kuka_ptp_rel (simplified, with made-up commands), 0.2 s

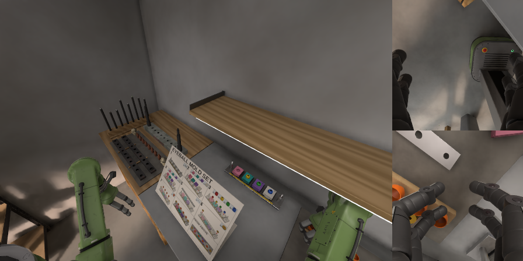R joints 41 -27 78 60 111 153 -13, 341 -450 78, -9 -2 -100, 8 100 -2, 31, tips 18 -24 147, 18 23 147, -18 23 146, -18 -23 146. L joints 32 -38 94 63 75 -164 132, 369 380 137, 0 0 -100, 0 -100 0, 126, tips 18 74 147, 18 -74 147, -18 -74 147, -18 74 147. Torso joints 739. Base. Camera 119 6 751, 80 6 -59, 7 -100 0

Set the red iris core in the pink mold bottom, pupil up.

R: PTP_REL {A1 7.01, A2 0.57, A3 1.63, A4 -3.31, A5 1.39, A6 -2.67, A7 -9.84}
L: PTP_REL {A1 -0.04, A2 0.07, A3 -0.02, A4 -0.05, A5 -0.02, A6 0.01, A7 0.02}
